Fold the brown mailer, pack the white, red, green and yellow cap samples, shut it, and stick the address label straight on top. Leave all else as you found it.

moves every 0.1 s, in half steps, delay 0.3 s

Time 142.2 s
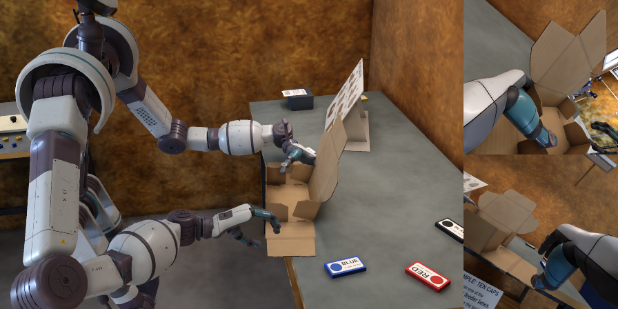C529 R509722532570571509570430508055t521520653i530596655m506596655e396670429 L546726617467521408406479528118t526508652i530369653m505370654e425710684

Li501498499
hold
Li501498499
Li500497499
Li500497499
hold
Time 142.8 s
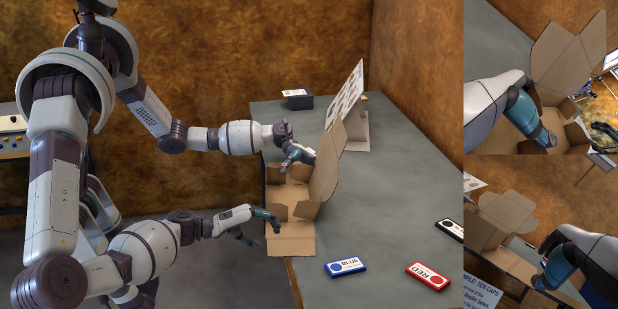C529 R509722532570571509570430508055t521520653i530596655m506596655e396670429 L546726617467521408406479528118t526508652i530370653m505370654e425710684

Li500501500
hold
hold
Li500501500
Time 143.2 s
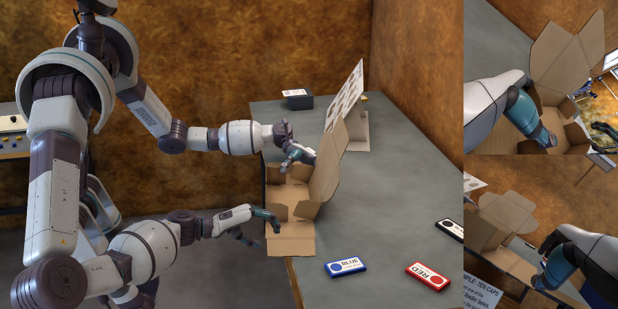C529 R509722532570571509570430508055t521520653i530596655m506596655e396670429 L546726617467521408406479528119t526508652i530367652m505370654e425710684

hold
hold
Li500501501
Li500502501
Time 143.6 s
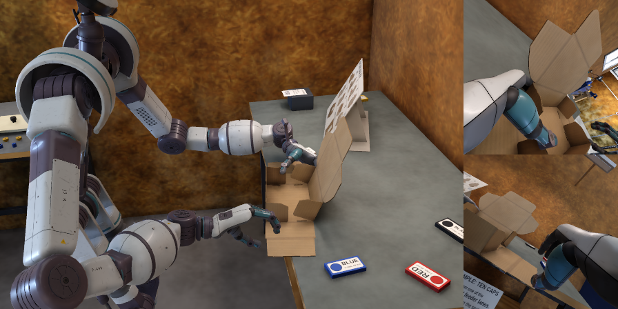C529 R509722532570571509570430508055t521520653i530596655m506596655e396670429 L546726617467521408406479528118t526508652i530370653m505370654e425710684

Li500501500
Li500501500
hold
hold
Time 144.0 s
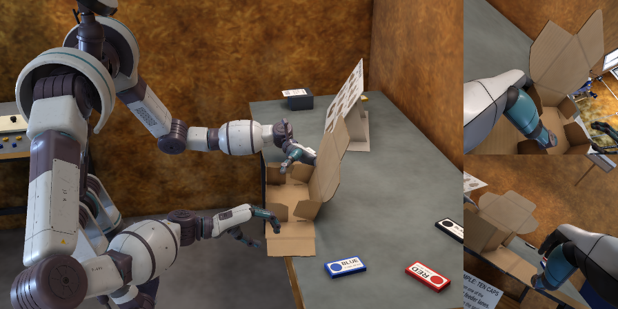C529 R509722532570571509570430508055t521520653i530596655m506596655e396670429 L546726617467521408406479528117t526508652i530371654m505370654e425710684

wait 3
Li500501500
Li500502500
Li500504501
hold
Li500503501
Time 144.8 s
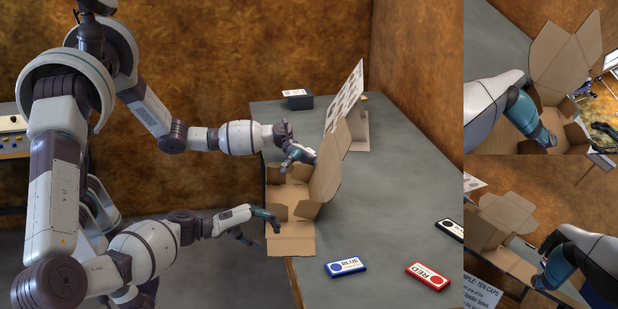C529 R509722532570571509570430508055t521520653i530596655m506596655e396670429 L546726617467521408406479528117t526508652i530372653m505370654e425710684

Li500501501
Li500501501
hold
Li500501499
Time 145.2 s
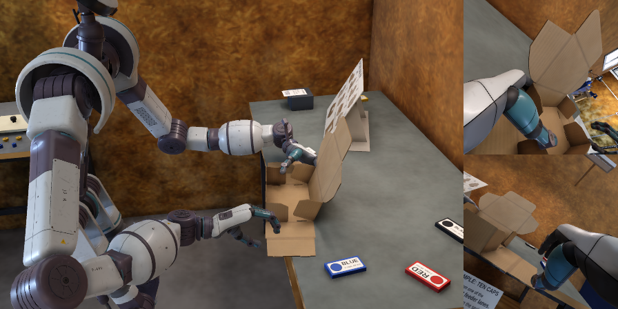C529 R509722532570571509570430508055t521520653i530596655m506596655e396670429 L546726617467521408406479528115t526508652i530375654m505370654e425710684

Li500500499
Li500498499
Li500499500
Lt489500500i500500501
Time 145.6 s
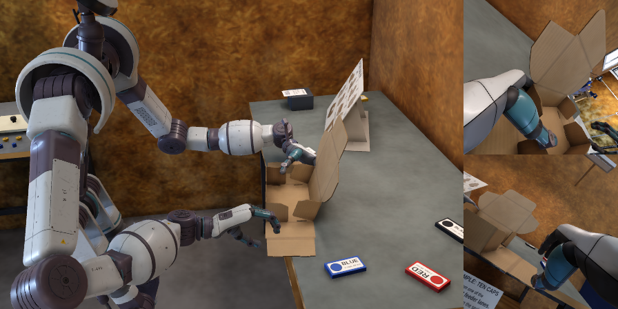C529 R509722532570571509570430508055t521520653i530596655m506596655e396670429 L546726617467521408406479528115t526508652i530376655m505370654e425710683

Li500500501
Li500498499
Lt489498499
hold
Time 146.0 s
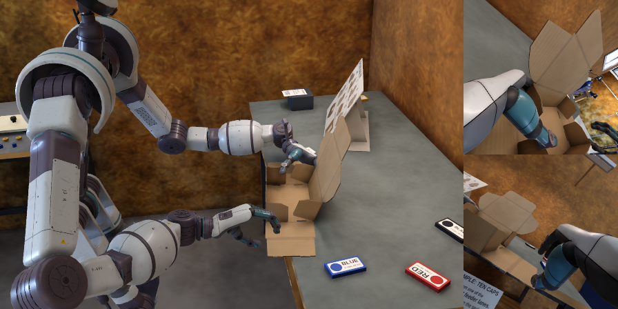C529 R509722532570571509570430508055t521520653i530596655m506596655e396670429 L546726617467521408406479528117t526509652i530373654m505370654e425710684

Li500495498
Li500493497
Lt490499499i500492497
Li500492496
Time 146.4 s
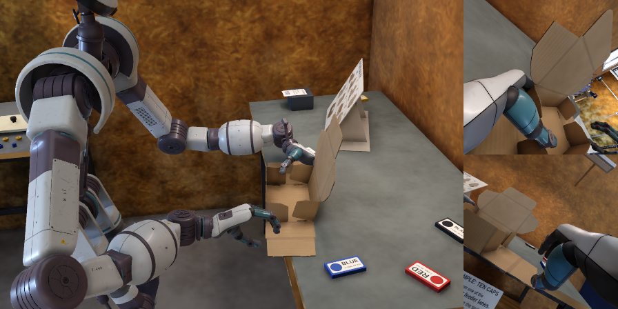C529 R509722532570571509570429508055t521520653i530596655m506596655e396670429 L546726617467521408406479528115t525508652i530376655m505370654e425710684

Lt490499499i500492496
Li500492497
Lt491500500i500492497
hold
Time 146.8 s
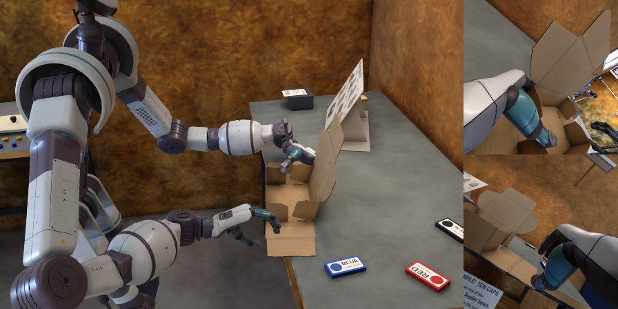C529 R509722532570571509570430508055t521520653i530596655m506596655e396670429 L546726617467521408406479528116t525508652i530373654m505370654e425710684

Li501495498
hold
Lt490499499i501498499
hold
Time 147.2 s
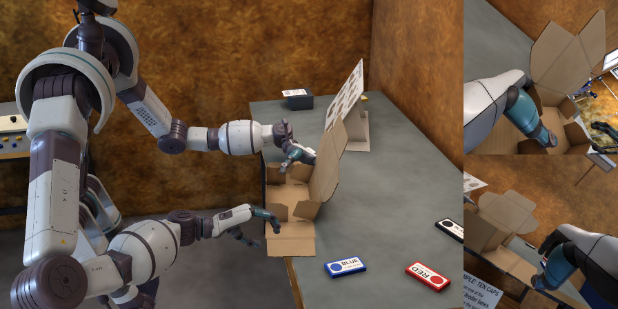C529 R509722532570571509570430508055t521520653i530596655m506596655e396670429 L546726617467521408406479528119t526509652i529368653m505370654e425710684

Li500499499
Li500498499
hold
hold
hold
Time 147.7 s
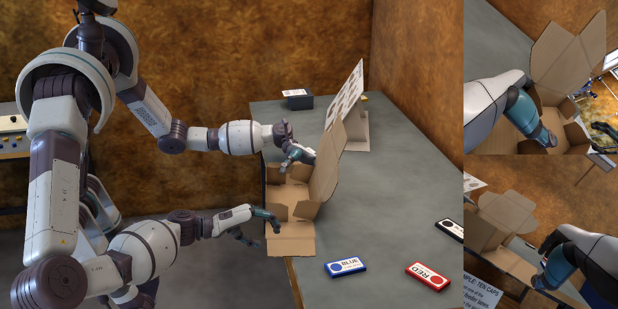C529 R509722532570571509570429508055t521520653i530596655m506596655e396670429 L546726617467521408406479528118t526508652i530370653m505370654e425710684

hold
hold
hold
Lt491500499
hold
hold
hold
Li500495498
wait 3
R490500519496494505500
R478498539489486508500t500496500i500504500m500504500
R466496561483478511500t500492500i500507500m500508500 Li500497499
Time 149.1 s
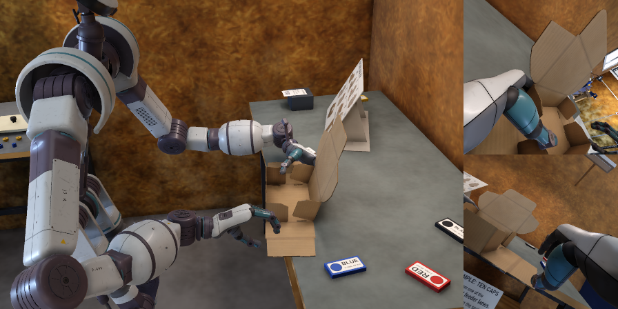C529 R509722532570571509570430508055t521520653i530596655m506596655e396670429 L546726617467521408406479528118t526508652i530370653m505370654e425710683

R460496571481474515500t500489500i500510500m500510500e530494500
R457498577479470516500t500489500i500511500m500511500
R459496576477470517500t500489500i500511500m500511500
R460500578477470517500t500489500i500511500m500511500 Li500501500
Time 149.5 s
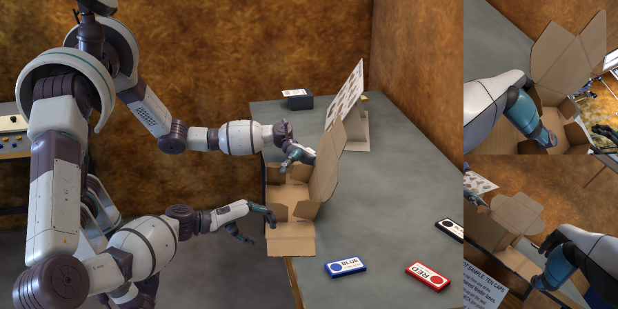C529 R506722539566575509572434519062t521517653i530599655m506599655e398670429 L546726617467521408406479528118t526508652i530369653m505370654e425710683

R466498577478470514500t500488500i500511500m500511500
R475498572479468511500t500490500i500509500m500509500e562506519 Li500502501
R485500567477468508500e570504522 Li500502501
R499502562477468503500e572502525 Lt491500500
